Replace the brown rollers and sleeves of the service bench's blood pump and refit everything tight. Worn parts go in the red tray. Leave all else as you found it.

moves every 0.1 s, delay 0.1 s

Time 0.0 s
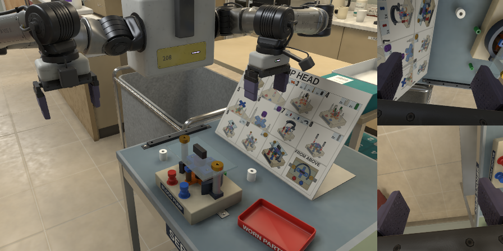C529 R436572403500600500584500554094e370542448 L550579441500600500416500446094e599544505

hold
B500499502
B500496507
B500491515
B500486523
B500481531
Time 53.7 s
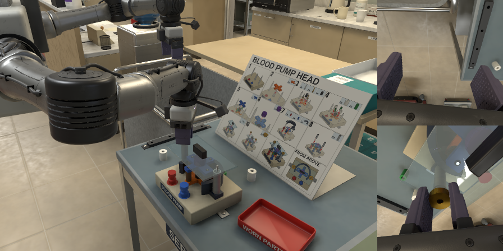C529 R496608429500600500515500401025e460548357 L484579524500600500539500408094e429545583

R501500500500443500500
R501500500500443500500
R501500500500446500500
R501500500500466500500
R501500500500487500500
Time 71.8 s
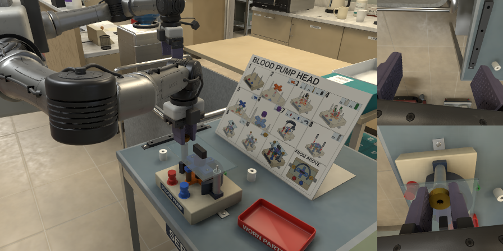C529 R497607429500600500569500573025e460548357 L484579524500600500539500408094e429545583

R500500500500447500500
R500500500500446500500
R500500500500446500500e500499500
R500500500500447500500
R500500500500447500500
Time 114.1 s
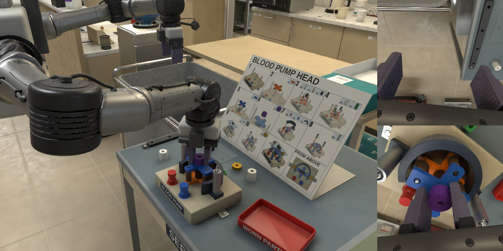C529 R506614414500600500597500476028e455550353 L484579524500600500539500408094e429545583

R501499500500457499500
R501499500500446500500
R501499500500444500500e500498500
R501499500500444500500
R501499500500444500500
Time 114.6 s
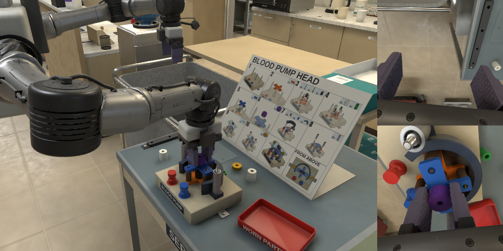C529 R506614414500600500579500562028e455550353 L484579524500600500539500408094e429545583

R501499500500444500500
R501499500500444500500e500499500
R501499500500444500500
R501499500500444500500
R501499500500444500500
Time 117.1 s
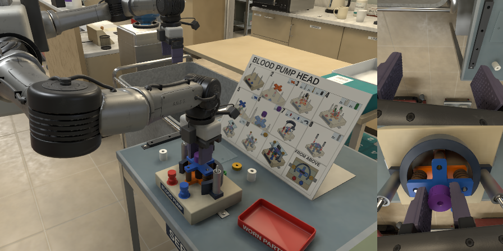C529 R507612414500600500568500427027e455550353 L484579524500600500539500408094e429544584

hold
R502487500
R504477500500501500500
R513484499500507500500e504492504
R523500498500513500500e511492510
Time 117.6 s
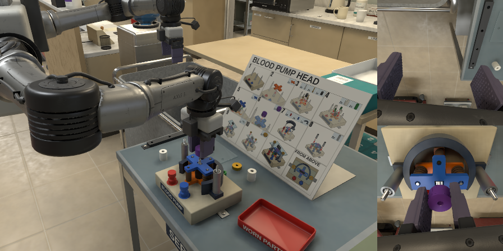C529 R509606414500600500565500424027e455548353 L484579524500600500539500408094e429544584

R529511499500517500500e516494515
R532516499500519500500
R533517498500520499500
R533518498500520499500
R533518498500519500500
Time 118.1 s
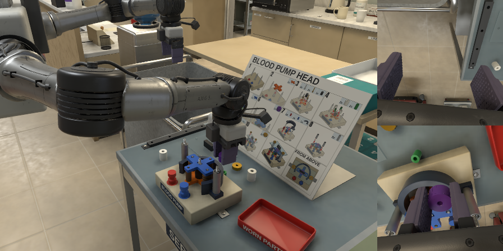C529 R526614413500600500536500407027e465547362 L484579524500600500539500408094e429545583

R533518498500519500500
R533518498500519499500
R533518498500519499500
R533518499500520499500e521508528
R532519499500520500500e519507530
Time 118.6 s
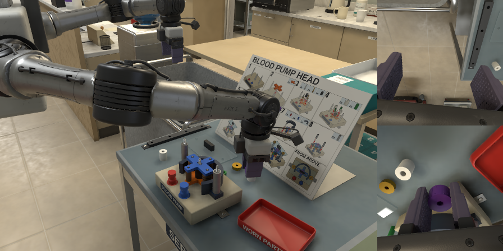C529 R543623413500600500501500400027e475551376 L484579524500600500539500408094e429545583

R526523499500518500500
R519527499500516499500
R509527499499510499500
R503523499
R500513499500501500500
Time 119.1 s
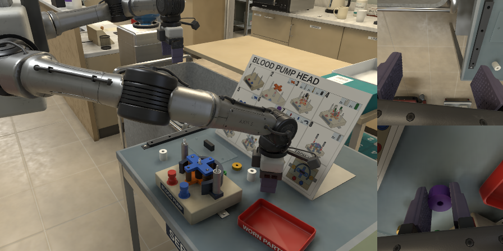C529 R552636412500600500479500402027e481558386 L484579524500600500539500408094e429545583

hold
R500500500
hold
R500500500500499500516
R500500500
R500500500500500500500
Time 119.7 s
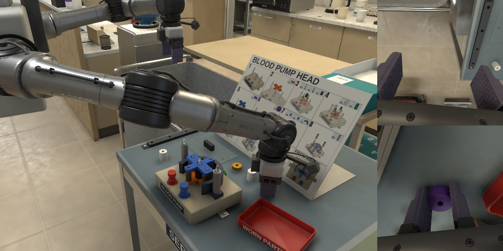C529 R552637412500600500479500402027e481559386 L484579524500600500539500408094e429545583

hold
hold
hold
R500497500
R500485500
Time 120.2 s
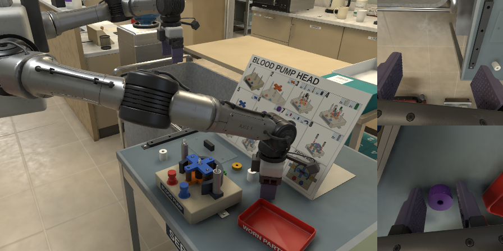C529 R552637412500600500479500402043e481559386 L484579524500600500539500408094e429545583

R499471500500501500540
R492464500500506500540e493478486
R484462500500512500540e487474479
R473466501500516501540e482478473
R465469502500518501540e477488467
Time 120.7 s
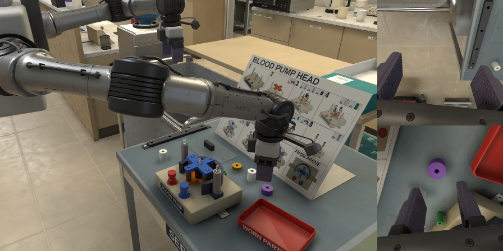C529 R545620412500600500464500407052e476548377 L485579524500600500539500408094e429545584

R462471502500518500540e476493467
R462470502500518500533e476494470
R463471502500518501500e477494474
R462474502500518501500
R459481503500517501500
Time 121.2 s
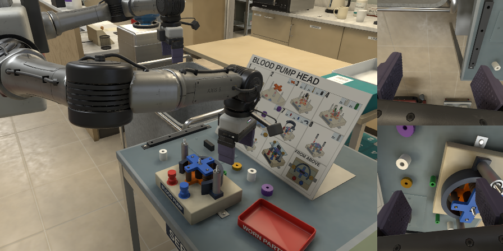C529 R523603413501600500433500425094e463545361 L485579524500600500539500408094e429545583

R456489503500517501500
R459497502501517500500
R467506502501516500500
R480523501500511501500
R492537501500506501500
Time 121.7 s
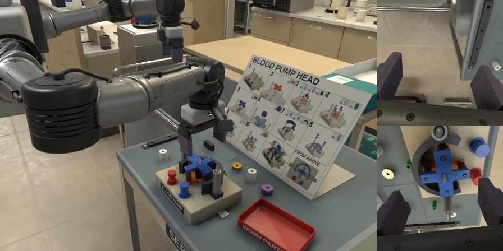C529 R507608414500600500417500445094e454549352 L484579524500600500539500408094e429545583

R498536500500503501500e504504503
R500526500e505501504
R500513500
R500505500
hold
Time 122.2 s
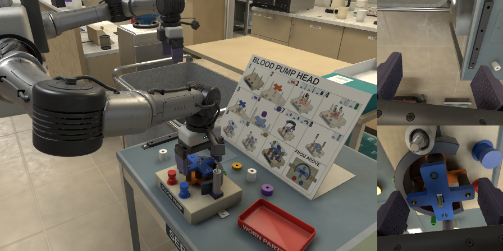C529 R506617414500600500416500446094e456550353 L484579524500600500539500408094e429545583

hold
R500500500500500500460
R500500500500500500460
R500500500500500500460
R500500500500500500460
R500500500500500500490
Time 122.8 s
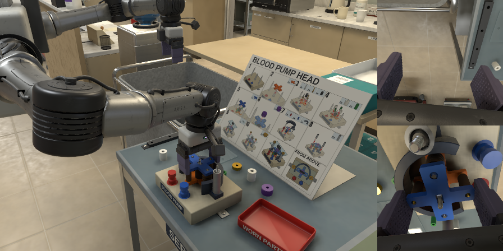C529 R506617414500600500416500446083e456550353 L484579524500600500539500408094e429545583

R500500500500500500490
R500497500500500500490
R500483500
R501469499500501500500
R502464495500505500500
R503468489500510500500
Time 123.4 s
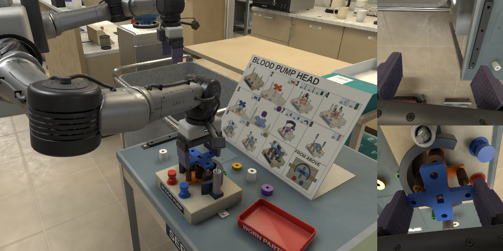C529 R507607413500600500414500449083e454549352 L484579524500600500539500408094e429545583

R505480477500515500500
R508493466500517500500
R510500459500519500500
R511501458500519500500
R511503460499519500500
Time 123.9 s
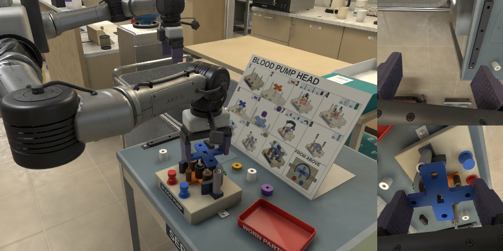C529 R511602396500600501403500477083e446553346 L484579524500600500539500408094e429545583

R510507462499519500500
R508517467500519500500
R507527472500519500500
R506533475499518500500
R506535477500518499500
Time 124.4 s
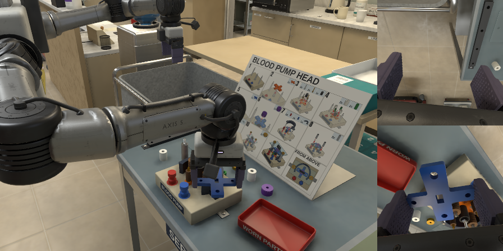C529 R516612379499600500401499512083e443556344 L484579524500600500539500408094e429545583

R506535477500519499500
R506536478500519500500
R504538484500518500500
R503538490500515499500
R501532496500509500500
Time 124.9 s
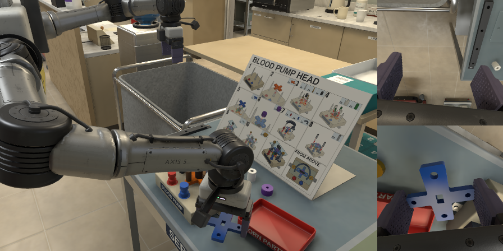C529 R518630370500600500409500541083e445557346 L485579524500600500539500408094e429545583

R500523499
R500512500
R500504500
hold
R500500500
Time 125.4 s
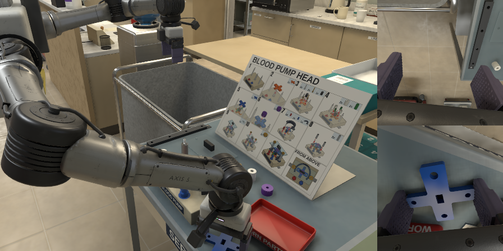C529 R518638370500600500411500546083e448558347 L484579524500600500539500408094e429545583

R500500500500500500511
hold
hold
hold
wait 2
R500497500500500500460
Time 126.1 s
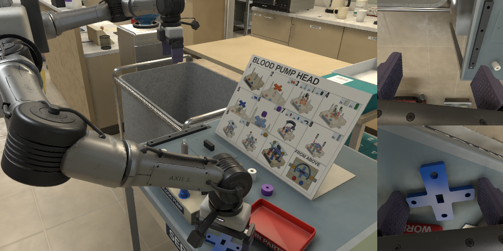C529 R518638370500600500411500546094e448558347 L484579524500600500539500408094e429545583

R500485500500498500460
R500472502500494500460
R498464509500489500500
R495463517500484500500
R492465524500482500460
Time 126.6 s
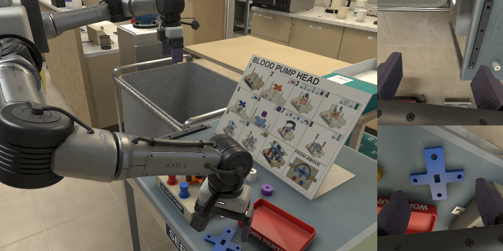C529 R517622375500600500404500528074e443557345 L484579524500600500539500408094e429545583

R491467529500482500460
R491468530500482500463
R491467531500481500500
R490469531500481500500
R490473533500481500500
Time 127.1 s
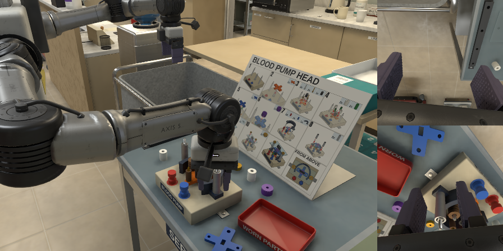C529 R512607389501600500400501498034e443555344 L484579524500600500539500408094e429545583

R489483537500482501500
R488493541500482501500
R487500543500482500500e515492511
R486503544500481500500e518490513
R487504541500482500500
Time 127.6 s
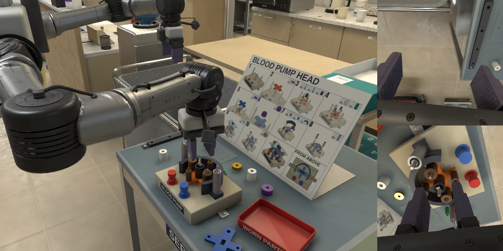C529 R505603410501600500406500465033e451552349 L484579524500600500539500408094e429545583

R489509537500483501500
R493523524501487501500
R497536511501491500500
R498537502
R499528500
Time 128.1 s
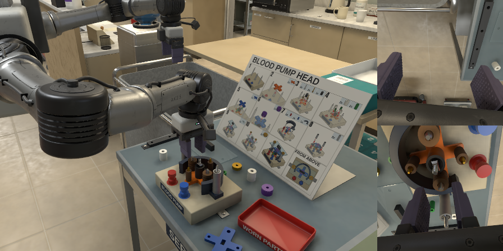C529 R502616421500600500416500446033e457553355 L484579524500600500539500408094e429545583

R500514500
R501505500
hold
hold
R500500500500500500467
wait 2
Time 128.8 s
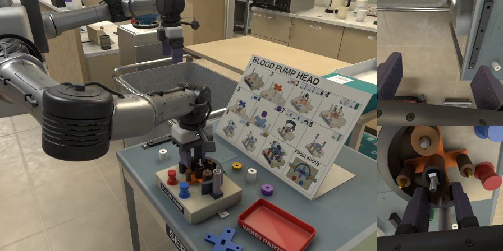C529 R502620421500600500416500446033e458553355 L484579524500600500539500408094e429545583

hold
hold
hold
R500497500
R500485500
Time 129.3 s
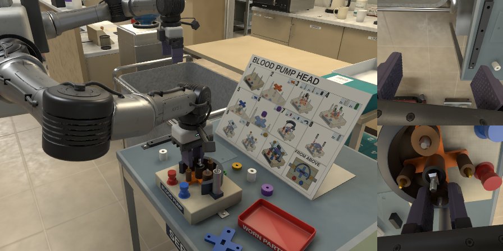C529 R502619421500600500416500446023e458553355 L484579524500600500539500408094e429545583

R500470500
R501460499
R504460496500501500500e496488498
R513473488e496491497
R524489479500502501500
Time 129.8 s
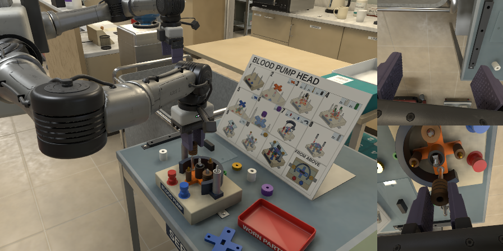C529 R503603420501600500415501447023e456549353 L484579524500600500539500408094e429545583

R532501472500502501500
R537505468499502500500
R539508466499502499500
R538512466
R535521469500502499500
